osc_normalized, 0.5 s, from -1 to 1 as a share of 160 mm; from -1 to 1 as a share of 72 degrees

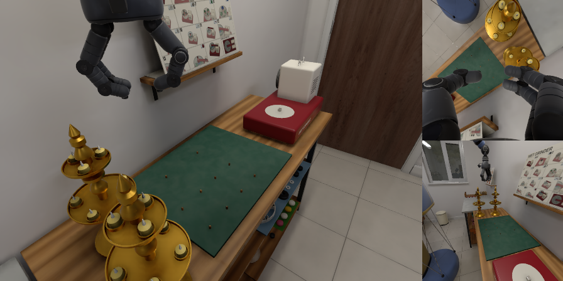R 735 -63 1221, 0 1 -100, 73 69 0, 40, tips 0 -32 159, 15 31 160, -15 31 160. Base. Camera 421 186 1373, 47 -67 -57, -84 -55 -5

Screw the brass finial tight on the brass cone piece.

done
